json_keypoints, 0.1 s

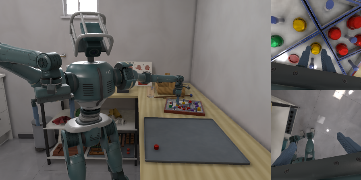R 382 -291 291, 0 0 -100, 0 -100 0, 110. L 2 778 44, 0 0 -100, 69 -73 0, 29. Base. Camera 1091 -431 583, -79 55 -26, 57 82 1
{"right": {"points": [382.5, -290.8, 411.4, 382.5, -225.7, 291.4, 382.5, -355.7, 291.3]}, "left": {"points": [2.2, 778.2, 163.6, 19.3, 760.5, 43.6, -14.3, 795.9, 43.5]}, "base": [0.0, 0.0, 0.000]}

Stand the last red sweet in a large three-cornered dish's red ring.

{"right": {"points": [382.5, -291.0, 411.4, 382.5, -225.9, 291.4, 382.5, -355.9, 291.3]}, "left": {"points": [15.0, 769.7, 189.6, 32.0, 752.0, 69.6, -1.6, 787.4, 69.5]}, "base": [-0.2, 0.1, 0.000]}
